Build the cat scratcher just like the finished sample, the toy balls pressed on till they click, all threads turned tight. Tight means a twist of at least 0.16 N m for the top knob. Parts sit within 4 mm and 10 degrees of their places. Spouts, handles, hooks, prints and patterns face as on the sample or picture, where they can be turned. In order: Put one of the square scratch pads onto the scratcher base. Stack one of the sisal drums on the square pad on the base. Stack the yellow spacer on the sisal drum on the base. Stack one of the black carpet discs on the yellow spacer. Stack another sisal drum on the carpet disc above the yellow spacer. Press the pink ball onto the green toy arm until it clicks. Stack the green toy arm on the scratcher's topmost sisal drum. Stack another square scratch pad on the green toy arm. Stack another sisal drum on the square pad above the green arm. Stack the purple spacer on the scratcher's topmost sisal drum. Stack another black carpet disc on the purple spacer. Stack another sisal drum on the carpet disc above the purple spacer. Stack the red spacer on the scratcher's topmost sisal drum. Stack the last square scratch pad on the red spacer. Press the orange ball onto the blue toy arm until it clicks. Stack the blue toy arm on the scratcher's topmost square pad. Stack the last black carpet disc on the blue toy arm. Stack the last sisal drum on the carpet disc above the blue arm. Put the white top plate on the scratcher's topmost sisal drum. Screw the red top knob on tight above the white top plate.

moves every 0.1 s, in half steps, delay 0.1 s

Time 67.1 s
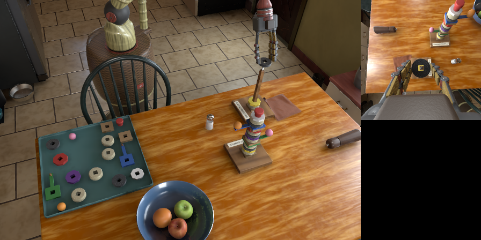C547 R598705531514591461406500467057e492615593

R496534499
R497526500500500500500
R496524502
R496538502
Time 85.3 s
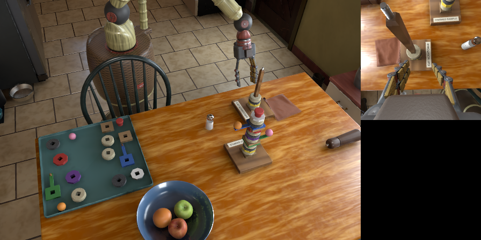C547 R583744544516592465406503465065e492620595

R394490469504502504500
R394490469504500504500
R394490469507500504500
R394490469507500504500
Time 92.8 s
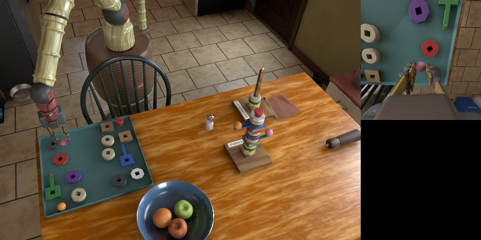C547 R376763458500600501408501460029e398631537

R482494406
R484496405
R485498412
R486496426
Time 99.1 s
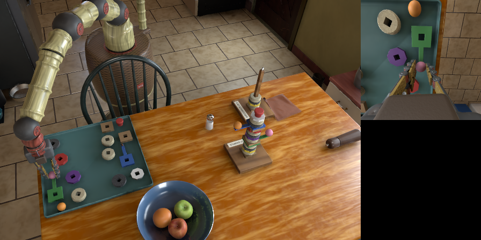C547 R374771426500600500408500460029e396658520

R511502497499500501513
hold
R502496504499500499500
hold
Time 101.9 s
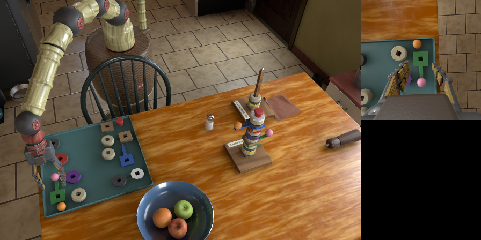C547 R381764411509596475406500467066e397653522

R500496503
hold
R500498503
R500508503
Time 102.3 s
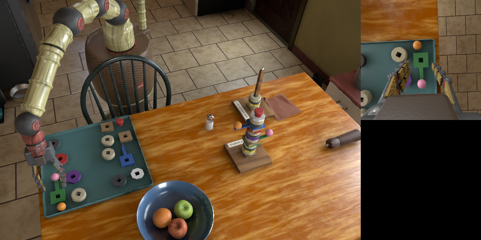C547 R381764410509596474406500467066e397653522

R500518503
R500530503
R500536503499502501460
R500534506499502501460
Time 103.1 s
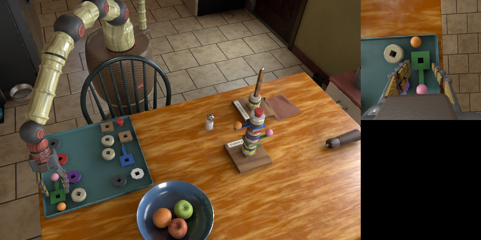C547 R381775410509596475406500467065e397659520

R502494504499500499460
R502496504500500500490
R500496503500500500490
R500496503500500500490
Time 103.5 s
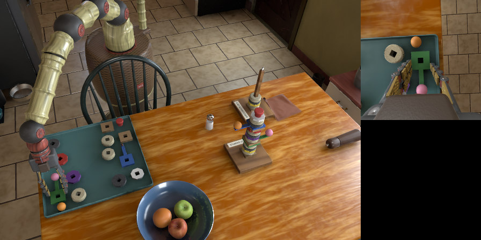C547 R381775410509596474406500467055e397659520

hold
hold
R500482503
R500464503
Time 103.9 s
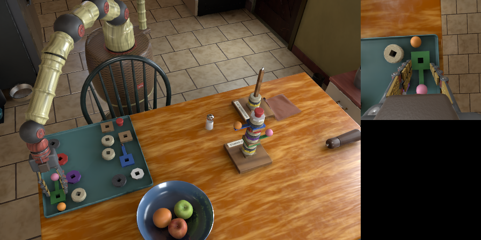C547 R381774411509596474406500467055e397659520

R502438504
R509418508
R525404517
R544406529
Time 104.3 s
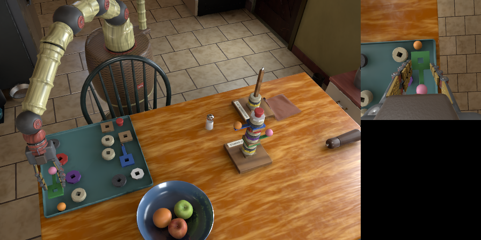C547 R382761411509596474405500467055e398652523

R564424539
R579444550
R588460555
R591466555
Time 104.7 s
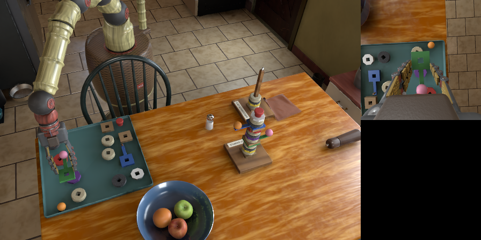C547 R397746420509596473405499467055e405635531

R592470556
R592470559
R591468558
R591470558
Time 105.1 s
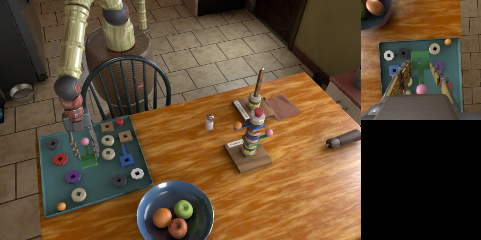C547 R417740432509596473405500467055e416623541

R592470556
R592470556
R591470558
R591470558
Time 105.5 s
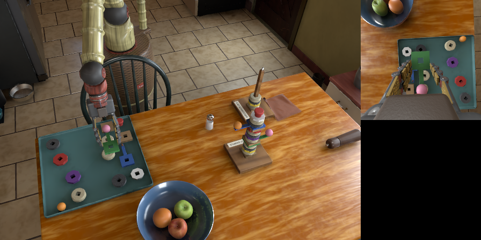C547 R438734444509596473405500467055e425614551

R591470555
R591470555
R592470556
R591470558
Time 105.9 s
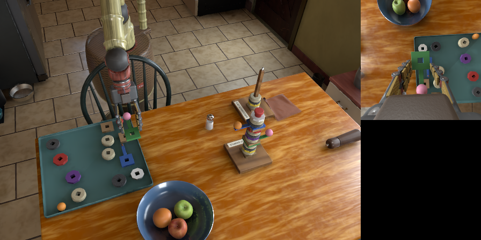C547 R460728457509596474405500467055e434606563

R591470558
R591470555
R591470555500500500500
R592470556
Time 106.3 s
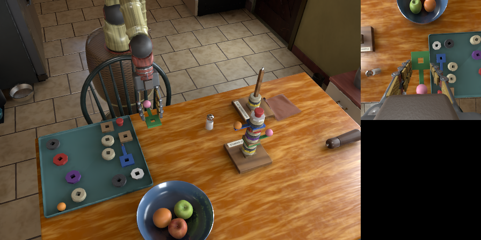C547 R478723468509596473405500467055e439603570

R591470558
R589470556
R591470555
R591470555
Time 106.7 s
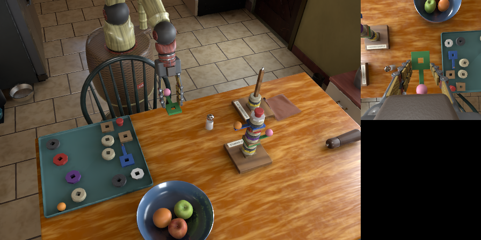C547 R498717480509596473405499467055e445600578

R589470553
R589472553
R591470555
R589470553
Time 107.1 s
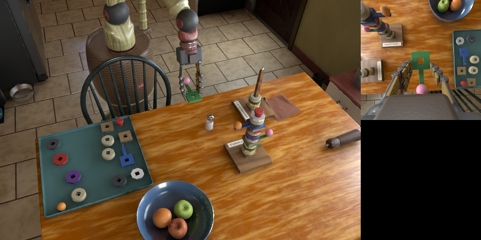C547 R519711492509596473405500467055e451599583

R588470555
R589472553
R588472555
R589472553
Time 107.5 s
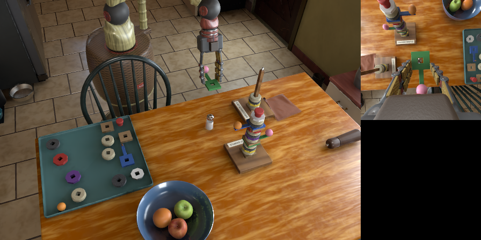C547 R541705505509596473405500467055e460600587

R589474553
R589478553
R589482556
R591482555
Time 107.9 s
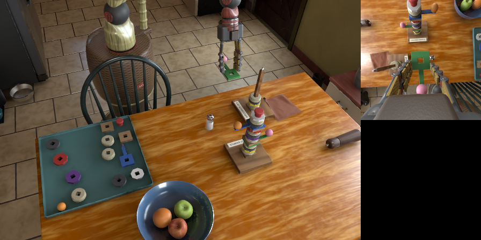C547 R562701517509596474405500467055e470603589

R591486555
R589490553
R583492551
R573494547499498499500
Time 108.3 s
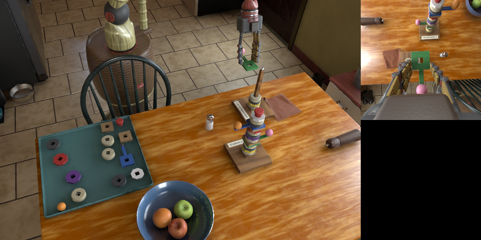C547 R580699528509596474405500467055e479607590

R553494534
R531496520500500497500
R509496508
hold
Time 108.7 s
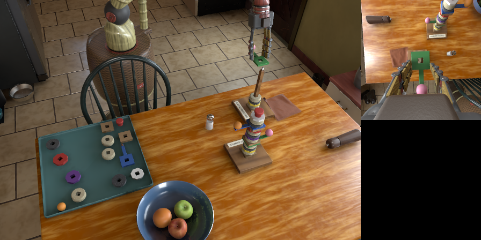C547 R591699534510596473406500467055e487612592

hold
R497496500
hold
hold
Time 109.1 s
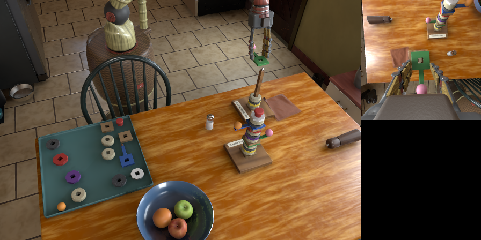C547 R591699534510596473406501467055e487612592

R496496499
R493496499
hold
hold
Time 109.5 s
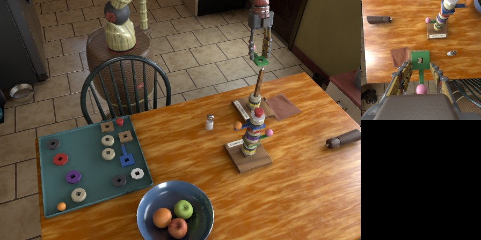C547 R590699534510596473406501467055e487612592

hold
R506506503
R514516505
R522530509501500499500
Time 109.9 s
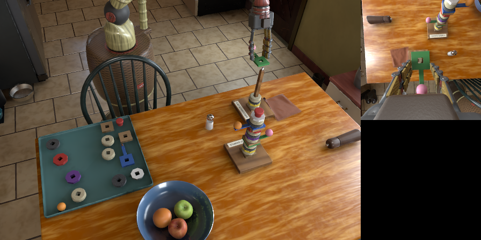C547 R591700534510596474406500467055e488612592

R523536510
R513540506
R501536501
R494530500
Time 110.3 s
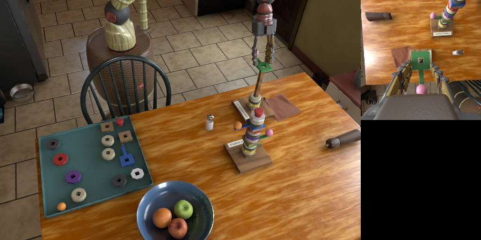C547 R596709536510596474406501467055e493616591

R496524499
R497536500
R497560500
R499578499
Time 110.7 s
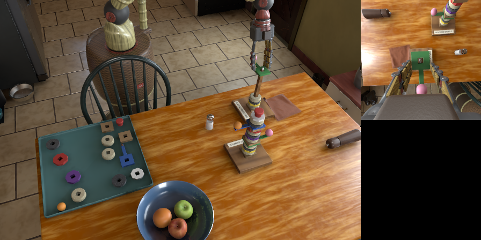C547 R596717536510596474406501467055e494618590

R499578499
R496582499
R496586499
R497582500
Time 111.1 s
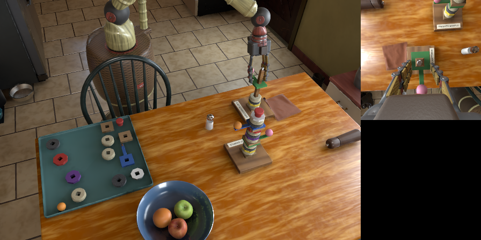C547 R596736536510596474406501467055e498624589

R497572500
R496550502
R496528502500500500515
R496512502
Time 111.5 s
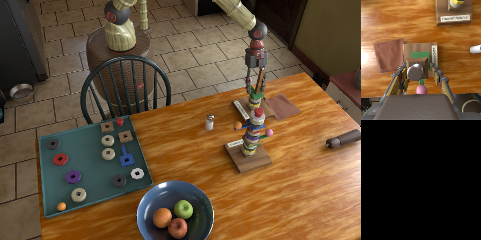C547 R596750536510596474406501467055e502631587

hold
hold
hold
hold
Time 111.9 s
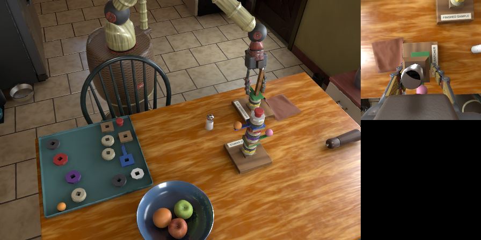C547 R596751536510596474406501467064e503632587

hold
hold
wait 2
R493486510
R488476522
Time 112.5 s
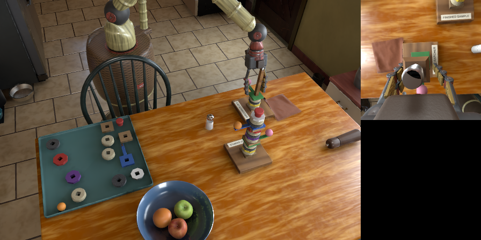C547 R596751537510596474406501467070e503631587

R482456543
R475442561500500500496
R464432570
R449438562500502500500
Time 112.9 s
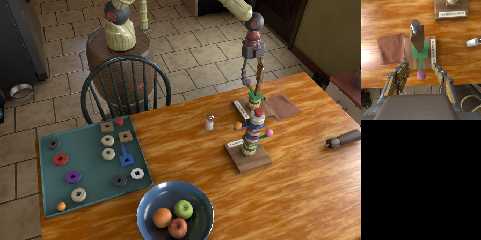C547 R592742546510596474406501467070e498624592

R426464525501506501500
R406492482501512501500
R396510454501522501500
R398512449501528501500
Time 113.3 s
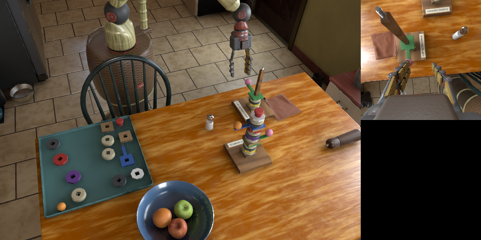C547 R572737547508596473403502476066e483612596

R398514452501532501500
R398514452501536501500
R397514450500538503500
R400512450499536501500
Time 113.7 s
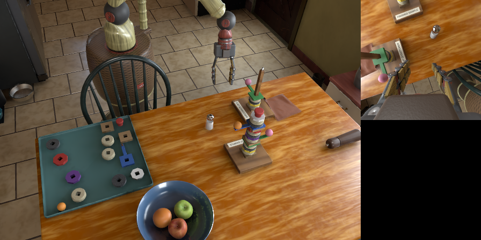C547 R553740538502596473400502498066e477610593

R398514452499536501500
R398514452499538501500
R398514452499538501500
R400514450499536501500
